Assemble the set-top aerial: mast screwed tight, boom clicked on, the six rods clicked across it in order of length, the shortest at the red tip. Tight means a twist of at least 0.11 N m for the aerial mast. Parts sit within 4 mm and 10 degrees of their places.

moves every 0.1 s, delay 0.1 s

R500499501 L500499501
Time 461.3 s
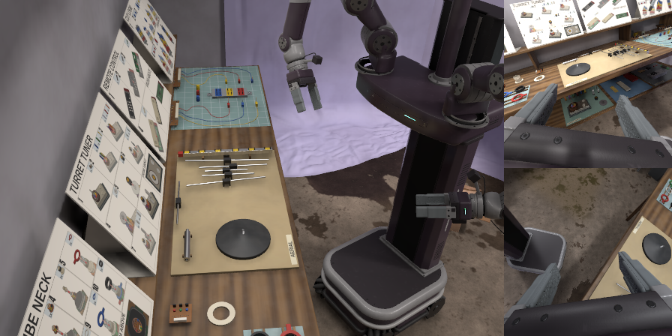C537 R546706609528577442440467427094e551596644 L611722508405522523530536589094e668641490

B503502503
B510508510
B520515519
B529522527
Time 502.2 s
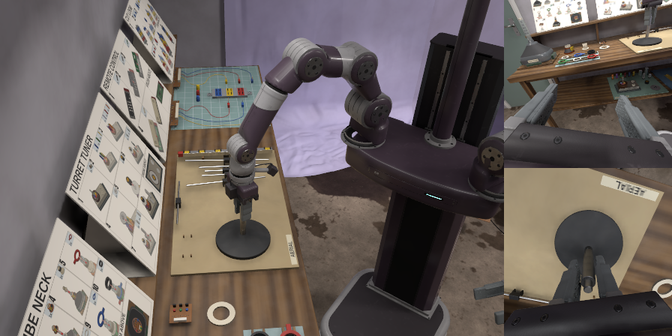C537 R492740517500600501559500419027e531629537 L637740438403522488496536593094e697658441

R501499501500447500500
R500499501499447499500
R500499501499448499500
R500500501500448499500
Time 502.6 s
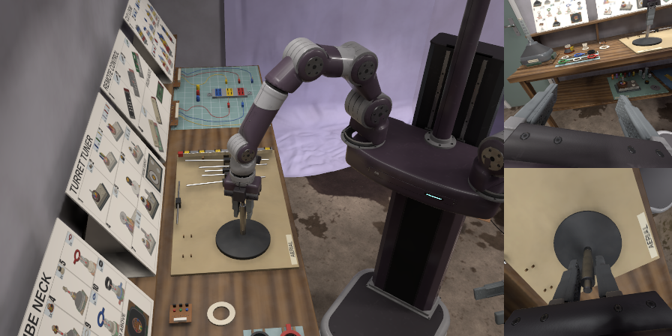C537 R492740517500600501599500487027e531629537 L637740438403522488496536593094e697658441

R500500501500447500500
R500499501499447500500
R501499501499448499500
R500499501500448499500
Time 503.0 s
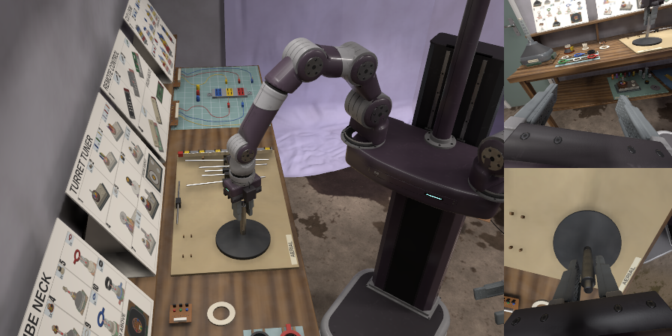C537 R492740517500600501577499563027e531629537 L637740438403522488496536593094e697658441

R500500501500448500500
R500500501499447500500
R500499502499451499500
R500499502500470499500
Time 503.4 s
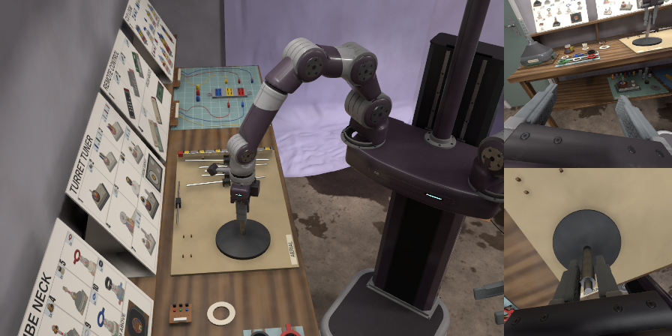C537 R492740517500600501508499600027e531629537 L637740438403522488496536593094e697658441

R500500501500490500500
hold
R501499501
R501499501500501500473
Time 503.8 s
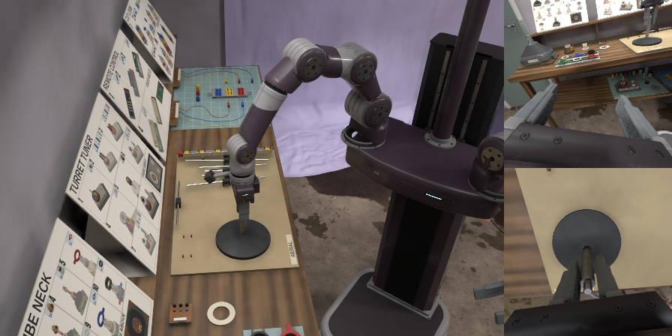C537 R492740517500600501480499598027e531629537 L637740438403522488496536593094e697658441

R500499501500502500500
R500499501500507500500
R500499502500526501500
R500499502501545501500
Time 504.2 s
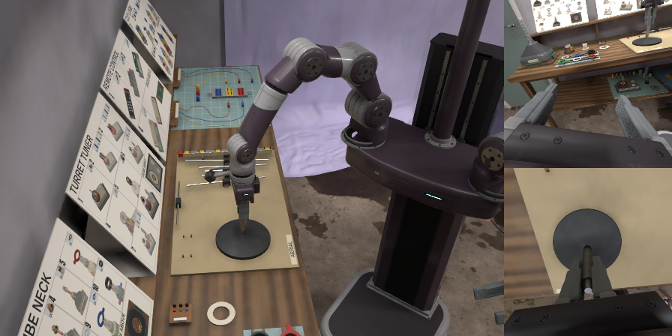C537 R492740517500600501486499599018e531629537 L637740438403522488496536593094e697658441

R500499502501552501500
R500499502501553501500
R500499502502554501500
R500499502502554501500
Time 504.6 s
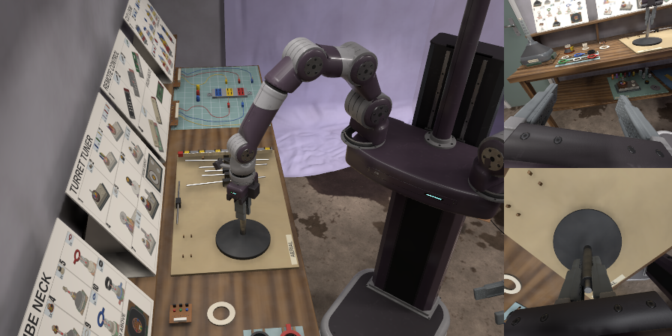C537 R492740517500600500556500583017e531629537 L637740438403522488496536593094e697658442

R500499502502553501500
R500499502502554501500
R500499502502554500500
R500499502502554500500
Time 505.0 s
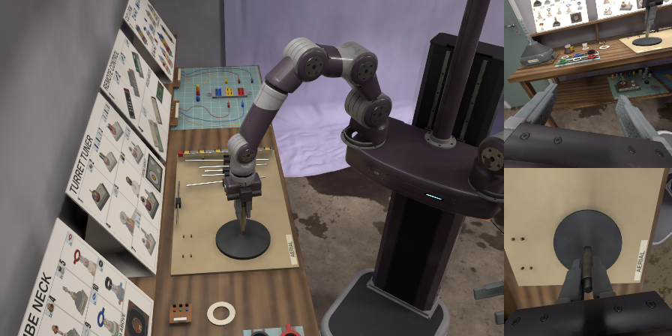C537 R492740517499600500599500514018e531629537 L637740438403522488496536593094e697658442

R500499502502553500500
R500499502502553501500
R500499502501553501500
R500499502501553501500
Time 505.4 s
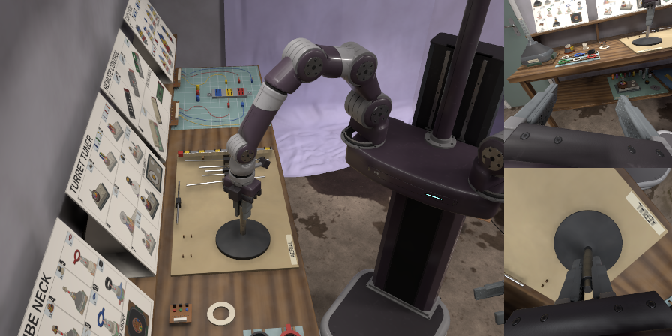C537 R492740517500600501577501436017e531629537 L637740438403522488496536593094e697658442

R500499502502554501500
R500499502502554501500
R500499502502554501500
R500499502502553501500
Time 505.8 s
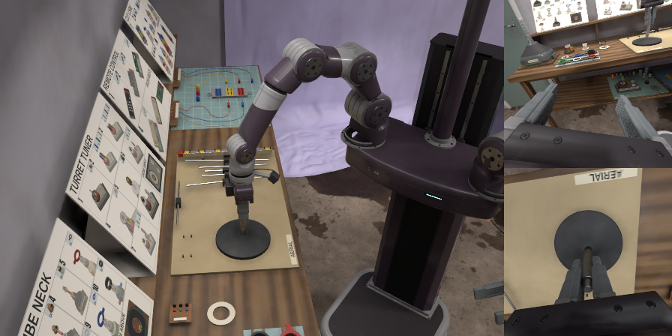C537 R492740517501600501505500400017e531629537 L637740438403522488496536593094e697658442

R500499502502553501500
R500499502503551501500
R500499502503543501500
R500499502502533500500
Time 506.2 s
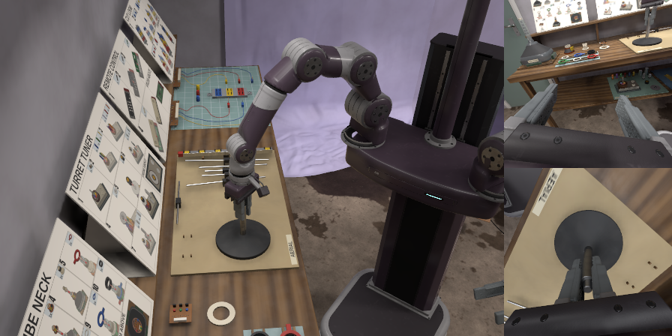C537 R492740517501600500431500428018e531629538 L637740438403522488496536593094e697658442

R501499502502529500500
R501499502502528500500
R501499502502528500500
R501499502502528500500
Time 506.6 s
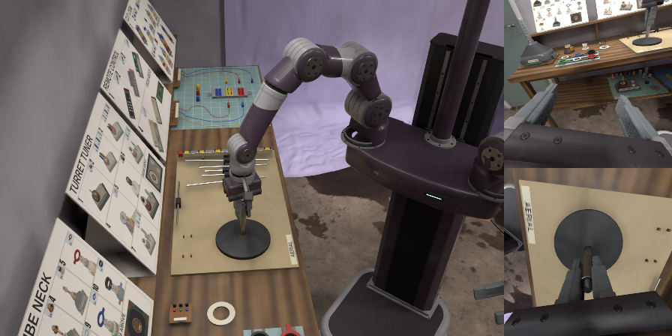C537 R492740517500600500405500468018e531629538 L637740438403522488496536593094e697658441

R500499501500500500500
hold
hold
hold
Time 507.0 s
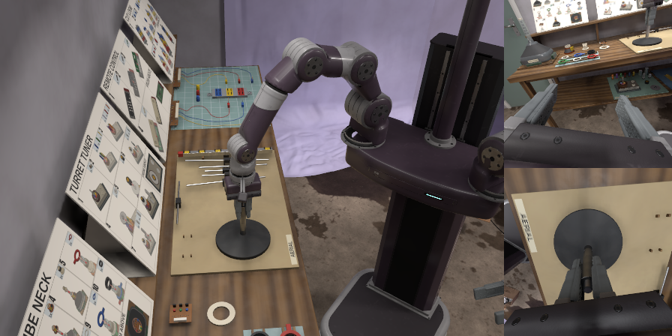C537 R492740517500600500402500479017e531629537 L637740438403522488496536593094e697658442

hold
R500499501500501500500
R500499501500507500500
R500499501500514500500
R500499501500515500500
R500499501500512500500
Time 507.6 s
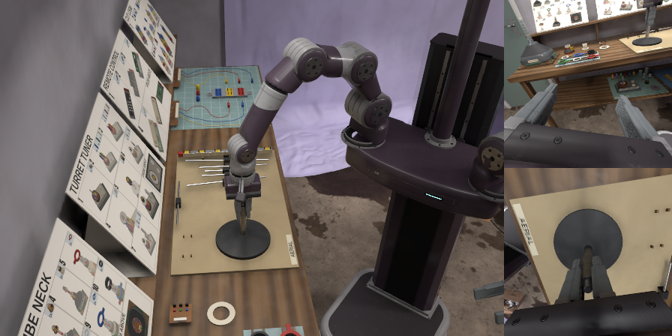C537 R492740517500600500401500489017e531629537 L637740438403522488496536593094e697658441

R500499501500508500500
hold
hold
hold
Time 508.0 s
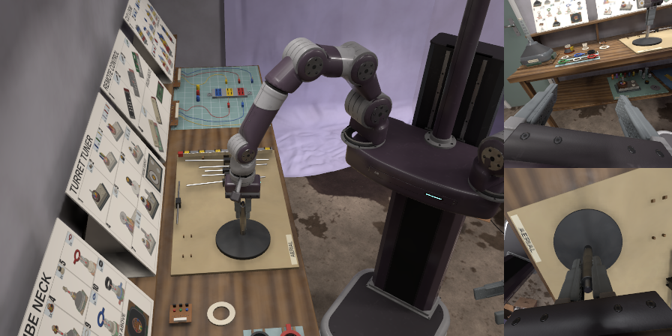C537 R492740517499600500400499500017e531629537 L637740438403522488496536593094e697658441

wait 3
R500498501
hold
hold
R500498501500501500515
hold
hold
R501500501
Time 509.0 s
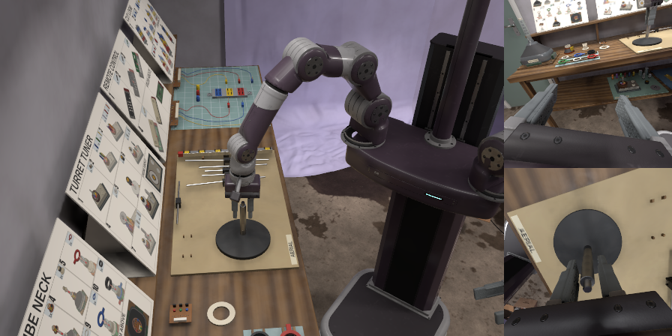C537 R492740517499600500400499500032e531629537 L637740438403522488496536593094e697658441

R501496501
R500488501
R500478504
R501470510
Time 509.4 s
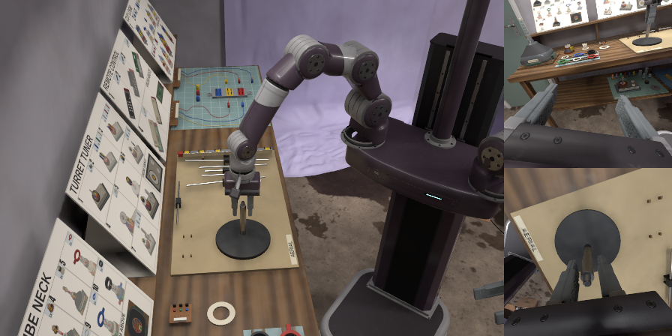C537 R492736517499600500400499501032e532627538 L637740438403522488496536593094e697658441

R501473522498504501500
R500485536494510504500
R500496547491517508500
R499503553488523511500
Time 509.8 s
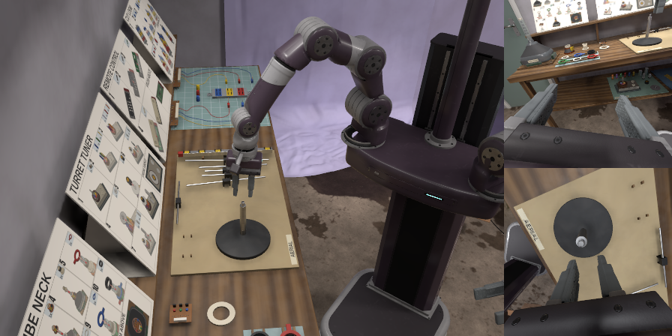C537 R492728529494600494401495511032e538619546 L637740438403522488496536593094e697658442

R499507556487526512500
R499508559488526512500
R499508558489524511500
R498508554490522510500
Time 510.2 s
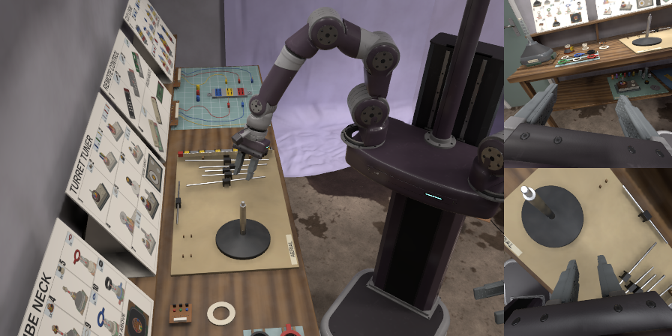C537 R491730554472594480414485549032e546619562 L637740439403522488496536593094e697658441

R498509553491521509500e515518523
R497510554490521510500
R496511556489523510500e503518528
R496510559489524511500e494515533
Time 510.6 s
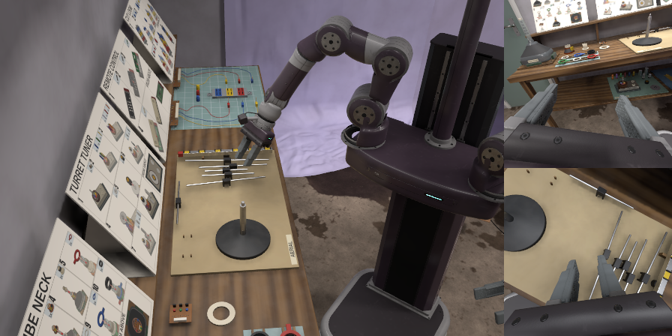C537 R490734578451584477437484576032e554628574 L637740439403522488496536593094e697658442

R495512561489525512500e494519536
R494513561488527513500
R493513559488526512500
R492515556490523510500
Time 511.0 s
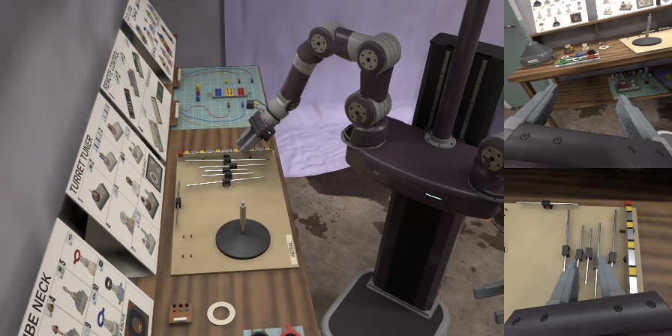C537 R488739605430570485473494596032e552637589 L637740439403522488496536593094e697658442

R493516546493516507500
R494513531497508504500
R496508516
R498503506
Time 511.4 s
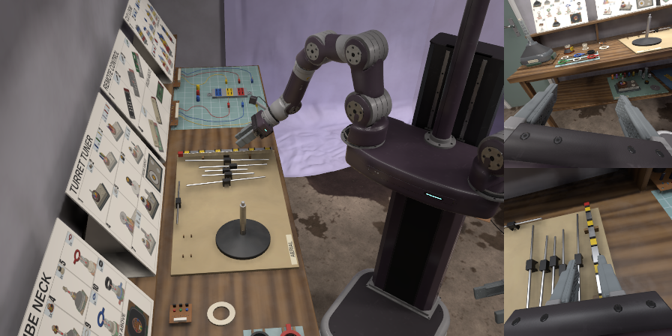C537 R485746622422563492491502600032e551648600 L637739439403522488496536593094e697658442

R499500501501501500500
hold
hold
hold
